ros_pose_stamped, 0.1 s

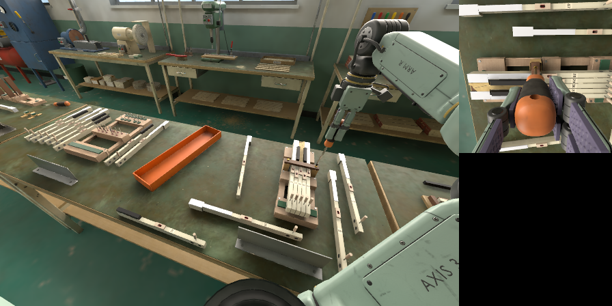R 775 -131 239, 1 0 -100, -100 1 -1, 31. Base. Camera 235 29 539, 71 26 -66, 34 -94 0
pose: {position: {x: 0.7752, y: -0.1311, z: 0.2395}, orientation: {x: -0.705, y: 0.709, z: -0.002, w: 0.002}}
gripper: {position: 0.0307}
base: {forward: 0.0000, left: 0.0000, turn_left: 0.000}

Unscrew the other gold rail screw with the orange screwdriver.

pose: {position: {x: 0.7762, y: -0.1308, z: 0.2375}, orientation: {x: -0.778, y: 0.628, z: -0.001, w: 0.002}}
gripper: {position: 0.0212}
